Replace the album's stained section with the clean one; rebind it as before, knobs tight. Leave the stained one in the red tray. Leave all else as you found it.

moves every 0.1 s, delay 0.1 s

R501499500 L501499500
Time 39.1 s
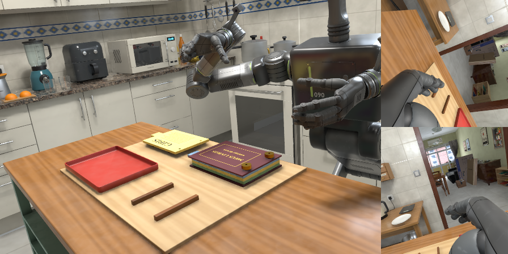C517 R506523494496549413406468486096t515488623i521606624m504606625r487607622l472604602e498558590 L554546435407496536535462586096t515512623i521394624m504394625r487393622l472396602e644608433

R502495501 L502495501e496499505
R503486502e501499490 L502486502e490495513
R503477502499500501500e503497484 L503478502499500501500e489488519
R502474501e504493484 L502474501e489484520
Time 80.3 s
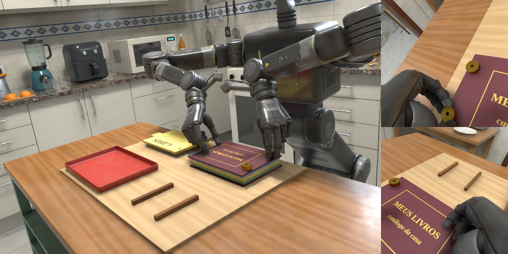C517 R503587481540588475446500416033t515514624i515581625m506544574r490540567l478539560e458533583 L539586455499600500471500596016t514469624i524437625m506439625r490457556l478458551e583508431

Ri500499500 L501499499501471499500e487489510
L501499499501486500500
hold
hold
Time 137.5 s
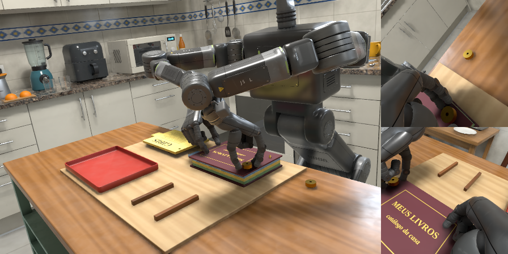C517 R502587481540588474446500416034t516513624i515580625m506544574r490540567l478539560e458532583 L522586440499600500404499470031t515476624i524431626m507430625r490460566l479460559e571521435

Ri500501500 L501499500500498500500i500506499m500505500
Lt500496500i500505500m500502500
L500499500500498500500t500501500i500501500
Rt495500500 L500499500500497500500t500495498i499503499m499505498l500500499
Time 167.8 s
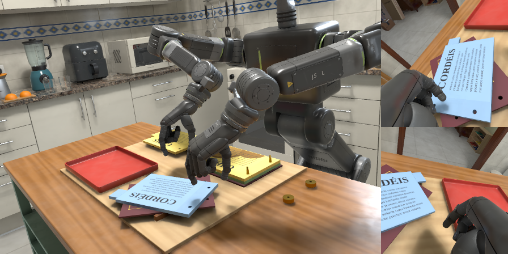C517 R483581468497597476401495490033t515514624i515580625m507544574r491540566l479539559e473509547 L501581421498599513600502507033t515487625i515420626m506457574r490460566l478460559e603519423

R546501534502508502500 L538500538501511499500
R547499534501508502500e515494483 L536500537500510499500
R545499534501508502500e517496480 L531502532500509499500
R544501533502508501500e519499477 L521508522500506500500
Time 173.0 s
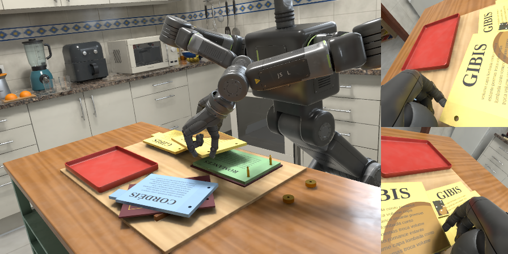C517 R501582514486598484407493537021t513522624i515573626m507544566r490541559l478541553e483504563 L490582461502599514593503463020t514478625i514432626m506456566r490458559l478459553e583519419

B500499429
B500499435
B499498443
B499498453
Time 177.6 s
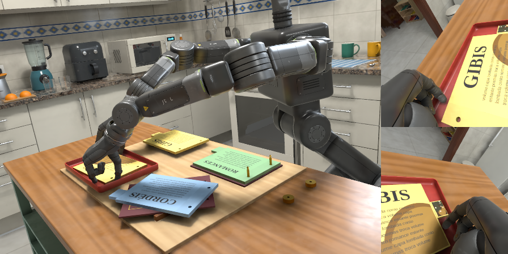C517 R419593511492598480400492503030t515516624i515579626m507544572r490540564l478540557e486526587 L427594458497599515600503496033t515487624i515422626m506456572r490460563l479461556e528527438

Rr500500502l500500502 Lt500502500r500500502l500500502
Rl500500501 Lt500501500i500501500m500500501
Lt499500500r500500502l500500501
R501493501 L501494501t500499500l500500501
R501485501 L501485501
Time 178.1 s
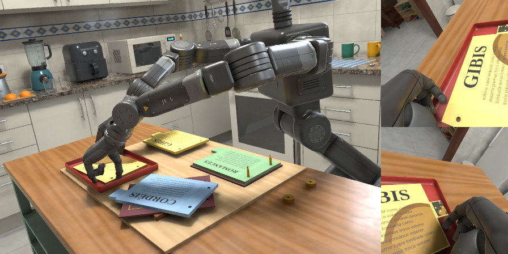C517 R419592511492598480400492503031t515516624i515579626m507544574r491540566l479539559e486526587 L427593458497599515600503497034t515488624i515423626m506456574r490460566l479461559e528526438

R506476505 L504475504t500497500e502485499
R514471511499501500500 L510468509t499496500
R524474520498501499500i500499500 L520470518500501500500
R535486529497501499500 L532483528500502499500t500498500
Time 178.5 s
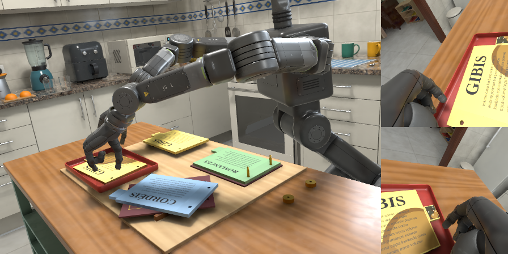C517 R424582515492597479400493504030t515516624i515579626m507544574r491540566l479539559e485517595 L431582461497599515600504496030t515485624i515423626m506456574r490460566l479461559e532518436

R542497534496501499500e501480544 L540496533499502499500
R545500536496501499500e503484544 L542499535499502499500
R545500536496502499500 L543499536500502499500e518493489
R544500536496502499500 L542499536
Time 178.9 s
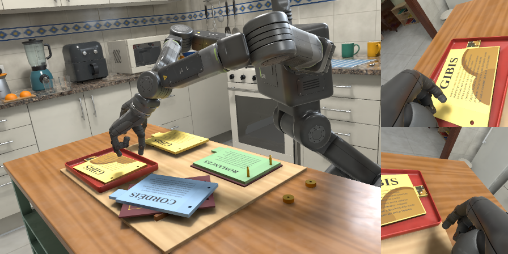C517 R442581529492596473400493507030t515516624i515578626m507544574r490540566l479539559e486510614 L448581476499599514600502493030t515484624i515423626m506456574r490460566l479461559e540512431

R544501536497501498500 L541499535500502499500
R544501536497501498500 L542500536
R543501535497501499500 L541500535500502499500
R542502533497502499500 L539501533500502499500
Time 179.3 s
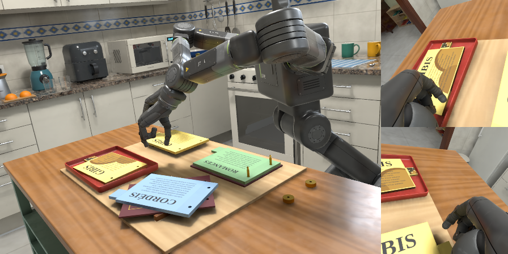C517 R460581544492595469401495509030t515516624i515578626m507544574r491540566l479539559e490509631 L466581491499599514600502491030t515484624i515423626m506456574r490460566l479461559e544512428

R532506526497501499500e508503524 L529505525e499499501
R519512515 L517511515
R508512506500500499500 L507512506
L502507501500501499500
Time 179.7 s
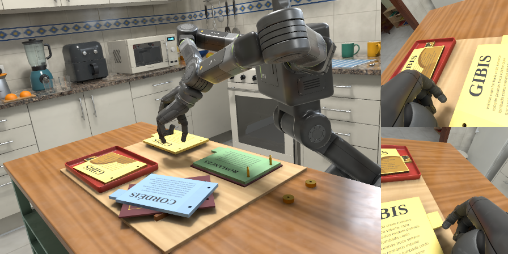C517 R469585551493594466401496510030t515516624i515578626m507544574r491540566l479539559e492512638 L474585498500599514599501490030t515484624i515423626m506456574r490460566l479461559e544513428

R501501500
hold
hold
hold
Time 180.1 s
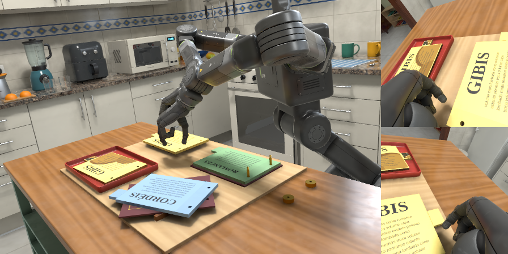C517 R470585551493594466401496510030t515516624i515578626m507544574r491540566l479539559e491512637 L474586498501599514599501489030t515484624i515423626m506456574r490460566l479461559e543513428

R501508500t500498500i499502499 L502507501t500502500i500498500
R502515500 L502515500i500497500
R502518500i500502500 L502518500t500502500
R501514500 L501514500
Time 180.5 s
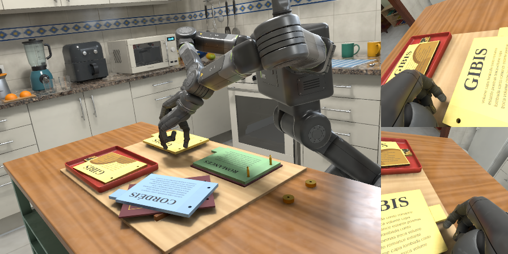C517 R470590551493594467401496510032t515514624i515580625m507544574r491540566l479539559e491514637 L474590498501599514599501489032t515486624i515420626m506456574r490460566l479461559e543515428

R501508501 L501508501
R501502501
hold
hold
Rt500503500i500497500 Lt500497500i500503500
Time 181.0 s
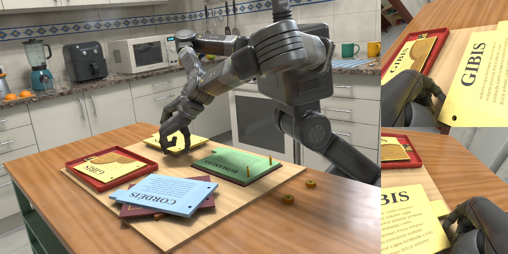C517 R470593551493594466401496510033t515514624i515580625m507544574r491540566l479539559e490517636 L474593498501599514599501489033t515486624i515420626m506456574r490460566l479461559e542517428

Rt500509500i500492500 Lt500491500i500509500
Rt500512500i500488500 Lt500488500i500513500
Rt500507500i500491500 Lt500496500i500503499
Rt501502499i501497499m500500499r500500499 Lt501498500i501504499m500500499r500499499l500499499
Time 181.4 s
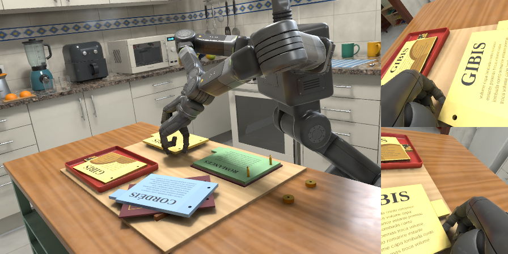C517 R470593551493594467401496510021t514522624i515573626m507544574r491540566l479539559e490517636 L474593498501599514599501489022t514479625i514428626m506456574r490460566l479461559e542517428

Ri501497499m500500497r500500497l500500498 Lt501500499i501502499m500500497r500500497l501499498
Rt502506499i501494499 Lt502496499i501506499l501500497
Rm500500497r500500497l501500497 Lm500500497r500500497l500500497
Rm500500497r500500497 Lt501495500i500504500m500500497
Ri500493499m500500497l501501498 Lr499499498l500499499
Rm500500497r499501498l500501498 Ll500499499
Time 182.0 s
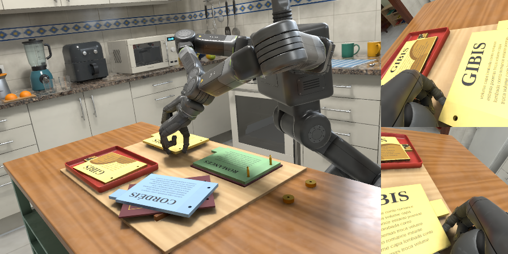C517 R470593551493594467401496510020t514523624i515572625m507544569r491540562l479539556e490517636 L474593497501599514599501489022t514480624i515429625m507456569r490460562l479461556e542517428

R501498500r499501498 L501498501t502493499i501506499m500500499r500499498
R501493499l500501499 L501493502t502492499i501507499m500500498r500499498l500500499
R501486498 L501486503
R501479498 L501478503t502493499e503486502
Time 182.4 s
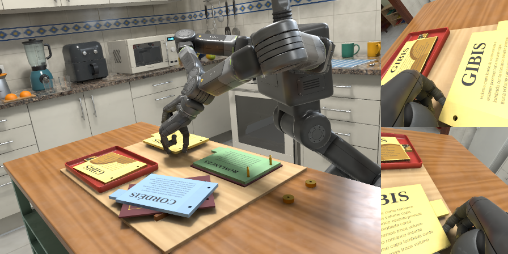C517 R470592551493594467401496510019t514523624i514571625m507544567r490541560l479541554e490516636 L474592498501599513599500489021t514479624i514429625m507456567r490459560l478460555e542516428

R501475499 L501475502e504485502
R501477499 L501477503e504487501
R501483499 L501483502501500500500
R501490499 L500490502
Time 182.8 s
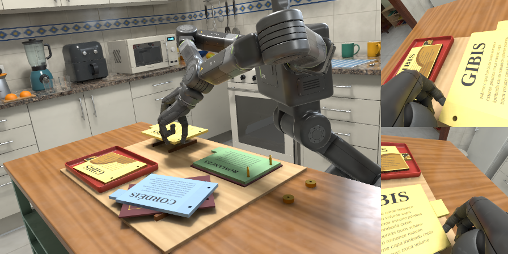C517 R470583551493594467401496510019t514523624i514571625m507544567r490541560l479541554e492510638 L474583498501599513599501489021t513479624i514429626m507456567r490459560l478460554e545511428

L500496502
hold
hold
B500500501
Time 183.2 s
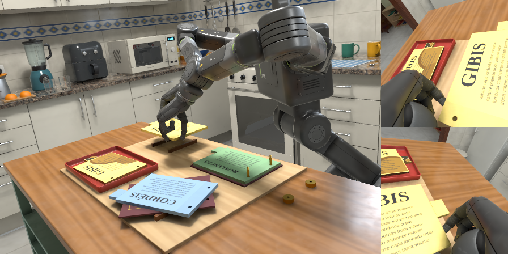C517 R470582551493594467401496510019t514523624i514571625m507544567r490541560l479541554e492510638 L474582498501599514599500490021t513479624i514429626m507456567r490459560l478460554e545511428

B500500508
Lt504493499l501499499 B500501520
B500502534
B499502548
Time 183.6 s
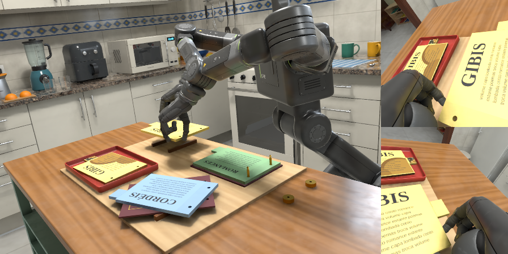C517 R470582544495594466400496505019t514523624i514571625m507544567r490541560l479541554e488510632 L478582491500599514600500495021t514479624i514429626m507456567r490458559l479459554e552511426

B499502558
B499503566
B500503571
B499503573
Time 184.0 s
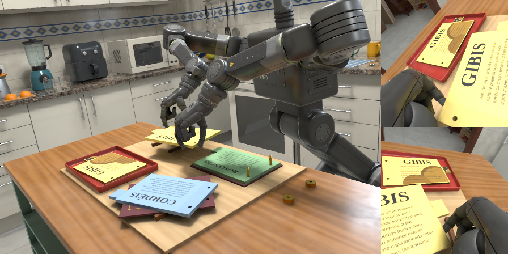C517 R475582521502594466401496485019t514523624i514571625m507544567r490541560l479541554e475510611 L492582471497599514599501515021t514479624i514429626m507456567r490458559l479459554e578511421

B499503571
B499503568
B500502562
B500502552
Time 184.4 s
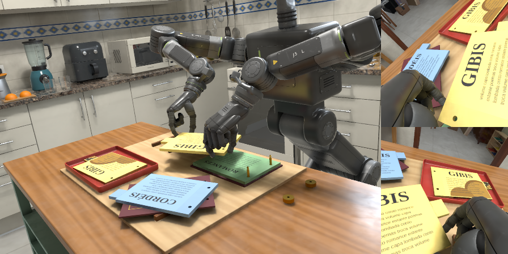C517 R484582498508594467406496465019t514523624i514571625m507544567r490541560l479541554e466510586 L512582453495599513594501535021t514479624i514429626m507456567r490458559l479459554e606511422

R501499500499500500500 B500502540
B499501527
B500500512
hold
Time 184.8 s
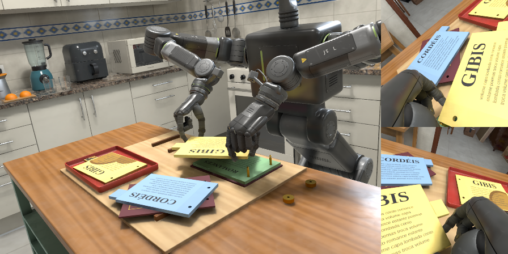C517 R490582489511594468410496457019t514523624i514571625m507544567r490541560l479541554e463510575 L521582446493599513590501543021t514479624i514429626m507456567r490458559l479459554e618511424

hold
hold
hold
hold
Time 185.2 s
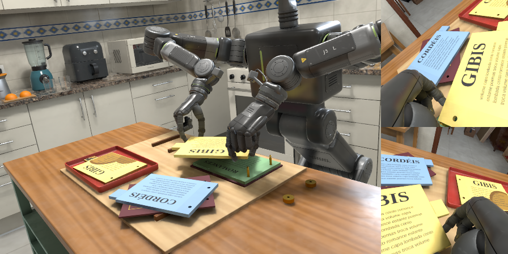C517 R489582490511594467409496458019t514523624i514571625m507544567r490541560l479541554e463510576 L521582446494599512590500543021t514479624i514429626m507456567r490458559l479459554e617511424

R510498502500505500500 L500498499500505500500
R519498503500511500500 L499498495500511500500
R525499503500514500500 L499498492500515501500
R526499502499515500500 L499498492500515501500
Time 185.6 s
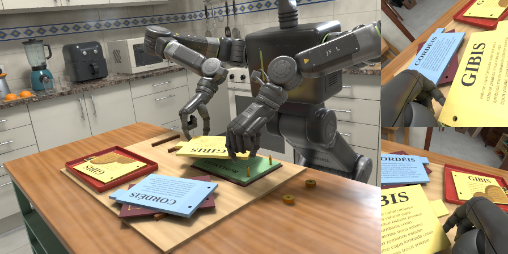C517 R494582491508594467406496467019t513523624i514571625m507544567r490541560l479541554e464510571 L521582445495599513594500533022t514479624i514430626m507456567r490458559l479459554e618511424

R527499502499515500500 L498498493500515501500
R527499502500515500500 L497498494500516500500
R527498501500515500500 L497498495500516500500
R527498500500515500500 L496497496500516501500
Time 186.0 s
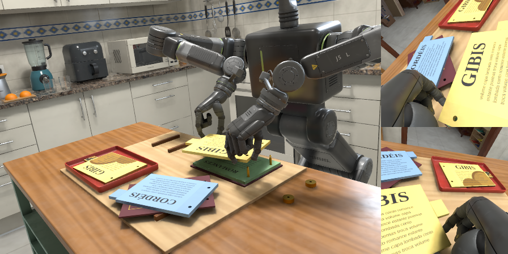C517 R506582492499594466400496492019t514523624i514571625m507544567r490541560l479541554e471511551 L520582440498599513600501508022t514479624i514430626m507456567r490458559l479459554e620513423

R527500499500515500500 L497499497501515501500
R525501498499514501500e526499462 L497501498501514501500e495509497
R516503498499509501500e520492475 L498503500500509500500
R507505499500504500500e511494488 L499504503500504500500
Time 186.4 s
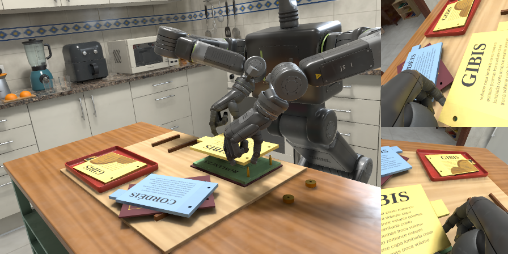C517 R515583491492594466401495510019t514523624i514571625m507544567r490541560l479541554e480510537 L519583438500599514599501490022t514479624i514430626m507456567r490458559l479459554e618516422

R502505500e505498495 L499505504
R500504500 L499505504
R500503500499500500500
hold
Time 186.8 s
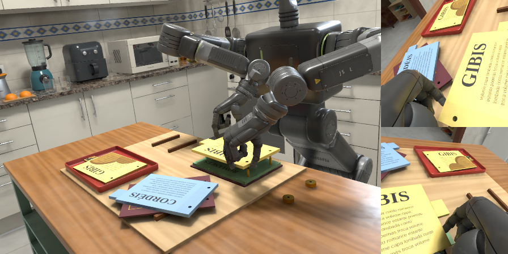C517 R515585492492594467401496511019t514523624i514571625m507544567r490541560l479541554e481510535 L519585438500599514599501489022t514479624i514430626m507456567r490458559l479459554e617517422

hold
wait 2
R499499500 L500499504
R499500500 L500500504
R500501500 L500502504
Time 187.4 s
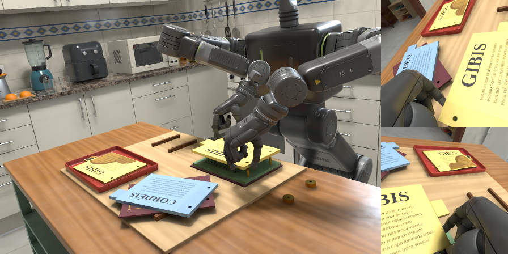C517 R515585492492594467401496511019t514523624i514571625m507544567r490541560l479541554e481511535 L519585438500599514599501489022t514479624i514430626m507456567r490458559l479459554e618517422

R500503500 L500503504
R500504500 L500504503
hold
hold
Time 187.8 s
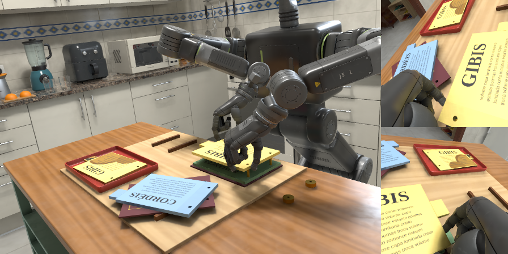C517 R515587492492594467401496511019t514523624i514571625m507544567r490541560l479541554e481512535 L519587438500599514599501489021t514479624i514430626m507456567r490458559l479459554e617518422

hold
R500504500 L500505504
R500509500500500501500 L500511503
R500512500 L500513502501500501500
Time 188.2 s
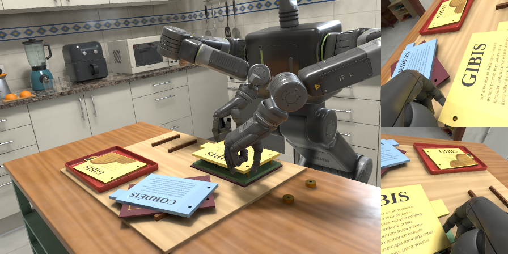C517 R515588492492594467401496511019t514523624i514571625m507544567r490541560l479541554e481512535 L519589439500599514599501489022t514479624i514430626m507456567r490458559l479459554e617518422

R500510500 L500511501
R500505501500500500500 L500507501
R500501501
L500499503
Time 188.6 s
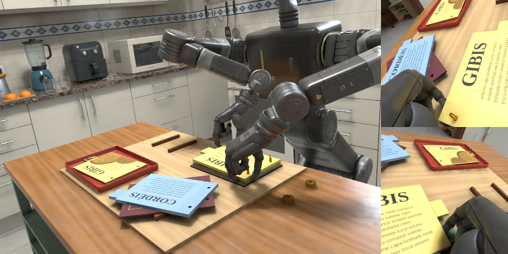C517 R515592492491594467401495511019t514523624i514571625m507544567r490541560l479541554e482515533 L519593438499599515599503489021t515479624i514430625m507456567r490458559l479459554e617521422

hold
Rt501504500i501496499 Lt503495499i501503499
Rt500501500i500499500 Lt501498500i500501500
Rt500499500i500501500 Lt500501500i500499500
Rt500499500i500501500 Lt500501500i500499500
Rt500498500i500502500 Lt500502500i500498500
Rt501498500i500503500 Lt501502500i500498500
Rt501494500i500508500m500500501r500500501l500500501 Lt501506500i500493500m500500501r500500501l500500501
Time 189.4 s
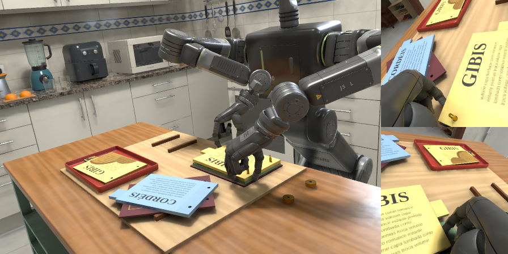C517 R515592492491594467401495511022t513521624i514572625m507544567r490541560l479541554e482515533 L519593438499599515599503489025t514481624i514428625m507456567r490458559l479459554e617521422

Rt501493500i500510500m500500504r500499503 Lt502508500i501492500m500500504r500501503l500502502
Ri501510500m500500506r500498503l500500503 Lm500500505r500502503l500502503
Ri501507500r500499503l500500502 Lt500501500m500500505r500502503l500501504
Rt501499500m499500503r500500502 Lt500498500r500500502
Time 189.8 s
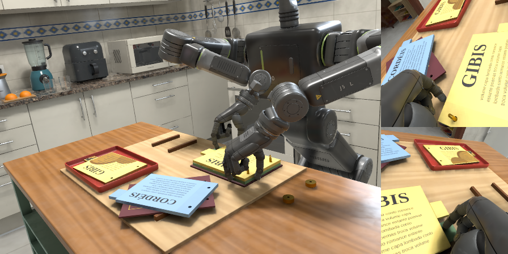C517 R515592492491594467401495511034t514514624i515582625m507544572r490540562l478541556e482515533 L519593438499599515599502489036t515489624i515420626m507456571r490460562l478461556e617521422

Ri500499500r500500502l500500501 Lm500500502r500500502
R500497502i500496500m500500501r500500502 L500497501i500501500r500500502l501500501
R500489502m500500501l500500501 L500490501r500500502l501500501
R498481500500499500500r500501501l500499501 L499481500
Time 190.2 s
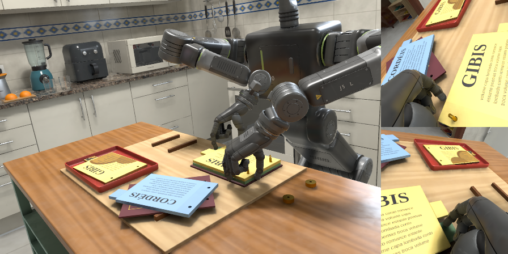C517 R515591492492594467401495511034t515513624i515582625m506544574r490540565l478541557e482514534 L519592438499599515599502489034t515487624i515420626m507456574r490460565l479461559e617521422

R490475493500498500500 L494473495500498500500
R479474485501496500500 L487470488500496500500e492486502
R467483477501494499500l501500501 L476480478500493499500
R458493471502492499500 L467492469499491499500
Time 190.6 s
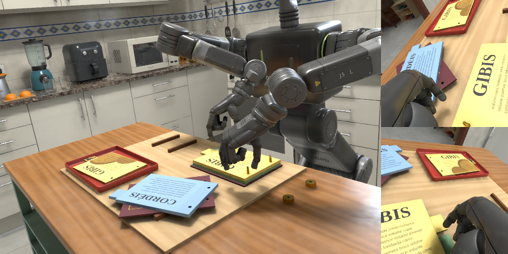C517 R511583488493594468400495508034t515513624i515580625m506544574r490540566l478540558e480508539 L516583436499599515600503492033t515487624i515420626m507456574r490460566l479461559e616517422

R454499468502491499500l501499501 L463500465500489499500
R454499467501491499500 L463499463500489500500e465503504
R454499467501491500500 L463498464499489500500
R455498468501491500500 L464498465498489500500
